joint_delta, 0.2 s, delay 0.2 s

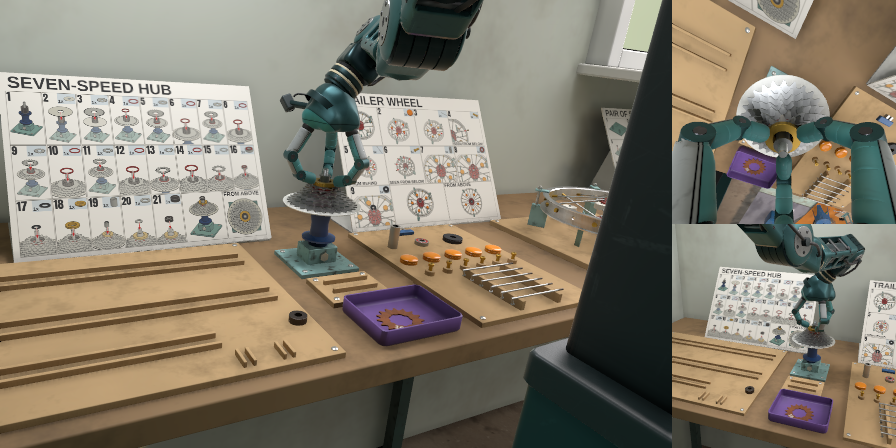R joints 26 46 47 38 -105 75, 563 -166 134, -1 -1 -100, -9 -100 1, 34, tips 0 -27 136, 21 12 136, -21 12 136. Torso joints 776. Base. Camera -198 317 367, 79 -53 -32, -52 -84 11

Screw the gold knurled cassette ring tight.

R494356769453728989485t500505499i493496497m508495497 B500500500
